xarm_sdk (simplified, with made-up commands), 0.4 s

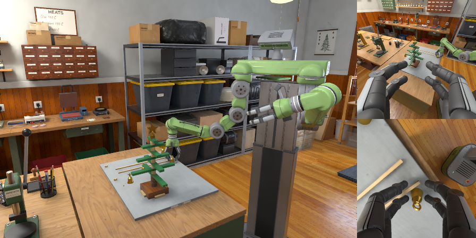R 295 -585 39, 0 0 -100, -53 85 0, 34, tips 18 -25 147, 18 25 146, -18 25 146, -18 -25 147. L 632 98 516, 2 -92 -39, -100 -3 0, 38, tips 18 27 147, 18 -27 147, -18 -27 147, -18 27 147. Base. Camera 1558 428 749, -77 -59 -25, -61 80 0
right.set_servo_cartesian([295.0, -585.4, 38.8, -179.8, 0.2, -148.3])
right.set_gripper_position(231)
right.move_thumb(18.1, -24.9, 146.6)
right.move_index(18.4, 25.4, 146.4)
right.move_middle(-18.4, 25.1, 146.5)
right.move_ring(-18.4, -25.1, 146.5)
left.set_servo_cartesian([632.1, 97.7, 516.3, 179.8, -66.8, -88.2])
left.set_gripper_position(253)
left.move_thumb(18.4, 26.9, 146.6)
left.move_index(18.4, -26.7, 146.7)
left.move_middle(-18.4, -27.1, 146.5)
left.move_ring(-18.4, 27.1, 146.6)
base.move(0.0, 0.0, 0.0)

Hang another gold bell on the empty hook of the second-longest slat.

right.set_servo_cartesian([295.1, -585.6, 36.4, -179.7, 0.2, -148.3])
right.set_gripper_position(184)
right.move_thumb(18.1, -19.3, 146.6)
right.move_index(18.4, 20.4, 146.4)
right.move_middle(-18.4, 19.6, 146.5)
right.move_ring(-18.4, -19.6, 146.5)
left.set_servo_cartesian([632.0, 98.1, 516.3, 179.9, -66.7, -88.3])
left.set_gripper_position(254)
left.move_thumb(18.4, 26.4, 146.7)
left.move_index(18.4, -26.8, 146.6)
left.move_middle(-18.4, -27.2, 146.5)
left.move_ring(-18.4, 26.5, 146.6)
base.move(0.1, 0.1, 0.0)
